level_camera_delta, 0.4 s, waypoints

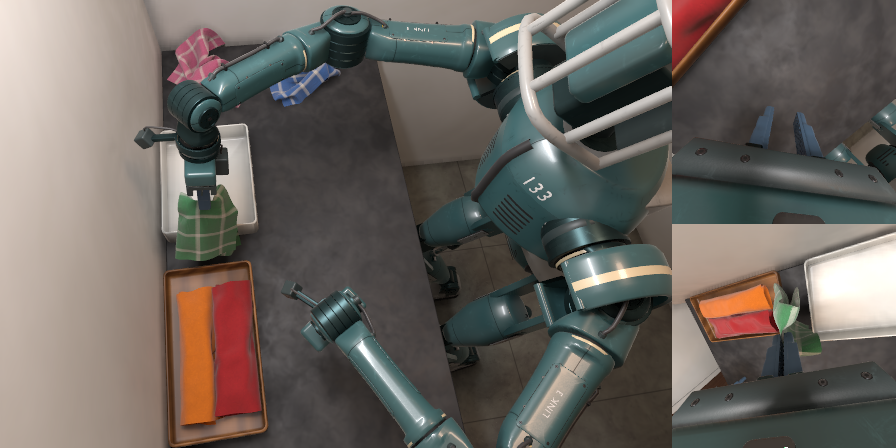R -185 839 424, -7 96 -26, -16 24 96, 3. L 49 957 240, 2 98 22, 71 -16 68, 29. Camera 1063, 5 91 42, 100 -6 0

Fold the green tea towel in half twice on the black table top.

R496510519498499498497 L500500500
